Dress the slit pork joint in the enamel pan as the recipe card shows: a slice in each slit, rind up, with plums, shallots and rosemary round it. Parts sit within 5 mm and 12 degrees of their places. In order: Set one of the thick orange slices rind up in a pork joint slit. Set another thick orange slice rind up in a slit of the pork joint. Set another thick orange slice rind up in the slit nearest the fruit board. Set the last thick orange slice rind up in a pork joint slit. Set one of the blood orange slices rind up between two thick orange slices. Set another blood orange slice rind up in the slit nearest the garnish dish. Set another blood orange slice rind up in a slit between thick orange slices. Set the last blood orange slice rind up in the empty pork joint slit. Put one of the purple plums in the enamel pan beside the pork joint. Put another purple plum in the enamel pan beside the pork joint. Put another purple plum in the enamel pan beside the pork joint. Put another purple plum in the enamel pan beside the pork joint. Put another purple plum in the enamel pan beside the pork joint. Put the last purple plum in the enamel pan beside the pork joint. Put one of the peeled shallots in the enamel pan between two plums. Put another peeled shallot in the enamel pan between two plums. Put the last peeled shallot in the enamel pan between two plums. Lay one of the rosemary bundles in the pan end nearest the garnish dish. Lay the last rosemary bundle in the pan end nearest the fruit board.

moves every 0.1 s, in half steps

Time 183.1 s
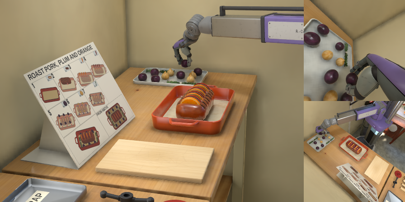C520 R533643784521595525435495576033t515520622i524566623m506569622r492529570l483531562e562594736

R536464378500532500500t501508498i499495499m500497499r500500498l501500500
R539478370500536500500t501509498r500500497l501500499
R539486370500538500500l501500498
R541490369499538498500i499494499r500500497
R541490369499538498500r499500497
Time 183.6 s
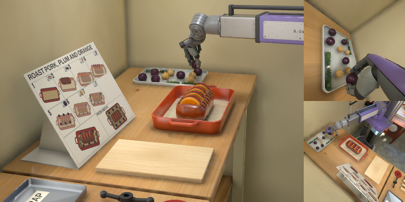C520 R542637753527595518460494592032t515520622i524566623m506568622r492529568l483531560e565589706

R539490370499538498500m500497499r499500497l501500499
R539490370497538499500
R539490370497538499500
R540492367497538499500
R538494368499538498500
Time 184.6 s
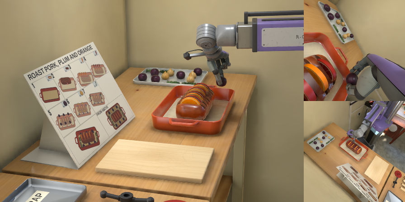C520 R560637692531595502514493599031t515520622i524566623m506568622r492529566l483530559e569589659

R508524477
R502516492t502507499i499495499
R502508499t502506499i499496499r500501500l501501502
Rl501501503
Rm500499500r500500501
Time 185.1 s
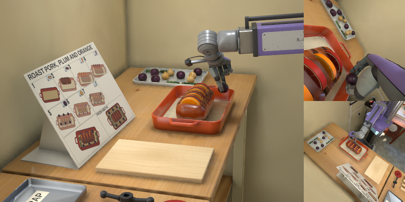C520 R561641688532595501515494599032t516520622i524566623m506568622r492529567l483531559e569592656

Rt500506499
hold
hold
hold
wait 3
R504504503
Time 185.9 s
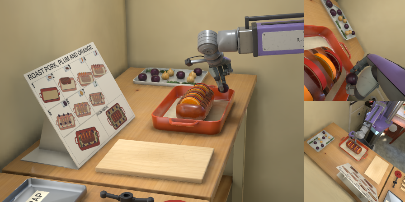C520 R561641688532595501515494599032t516520622i524566623m506568622r492529568l483531561e569592656

R504512503
R503524501
R503534501
R503540501
R501538502
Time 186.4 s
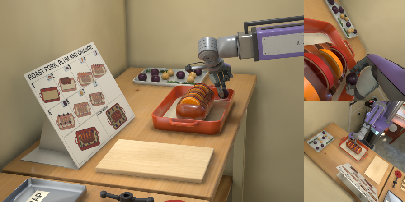C520 R561648689532595501515494599032t516520622i524566623m506568622r492529568l483531561e569597656

R501530502
R501522502t500505499i499497499m500498499r499500500
R503512501t500502500i500499500m500499500r499500500l500500501
R503504501t500499500i500501500m500501500r501500500l500500499
R503500501r500500499l501500500
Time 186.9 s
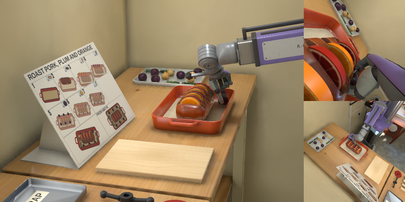C520 R561653689532595501515494599034t516519622i524567623m506569622r492529569l482531561e569601656

R501502502t500499500i500501500m500501500l501500500
Rt500499500i500501500m500502500
Rt500497500i500503500m500504500
Rt500494500i500508500m500508500r500500503l500500502
R503498501t500493500i500512500m500510500r500500505l500501506
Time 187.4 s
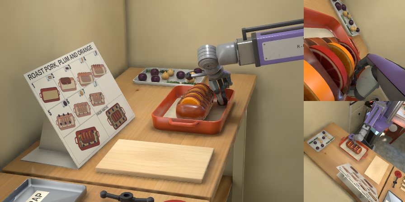C520 R561654689532595501515494599041t515516622i524571623m507574622r492529569l483531561e569602657

Rt500496500i500510500r499501507l500501505
Rt499500500r499502505l499501504
Rr500501503l500501502
Rt500502500r500501502l500501505
hold
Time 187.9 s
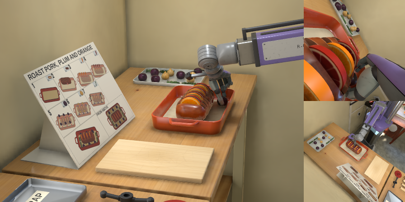C520 R561653689532595501515494599052t515513622i524581623m507581622r491531577l482532569e569602656

R501488502l500500502
R499470503l500500501
R499448514l500500501
R496428534502498499500
R491426568501492502500t500502500i500499500
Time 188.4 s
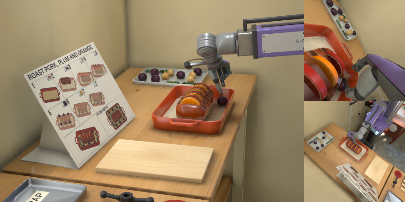C520 R560642693532595502514494599052t515514622i524581623m507581622r491531578l482532570e569594659

R486446605502484504500t500506499i499497500m500497500r500499497l501500499
R486470633503478505500t500501500i500499500m500499500r500500499l500500501
R484490643504472507500t500505499i500497500m500497500r500499498l501500499
R483500646503470510500t500498500i500501500m500501500r500500501l500500502
R483504646503470510500
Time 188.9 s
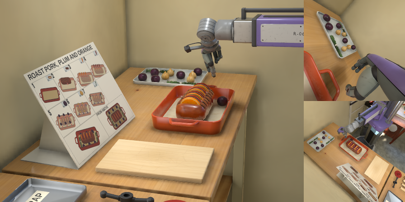C520 R555637726526596508493494600046t515518621i524579623m507579622r491531578l482532570e571588682

R482506644503470510500
R484506643505470509500
R485506645503470510500
R485506645503470510500
R484508643501472511500
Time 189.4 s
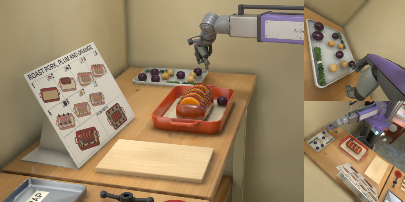C520 R551639759518597514471492595049t515516622i524580623m507580622r491531579l482532571e574590711

R484512638503474510500
R486514621502478508500
R490516594501486506500
R494516565
R498516538
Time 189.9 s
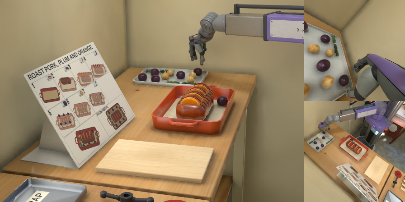C520 R547643787510598516457490590049t515516622i524580623m507580622r491531579l482532571e575593736

R498512517
R501506506
hold
hold
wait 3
R502498499500498500500
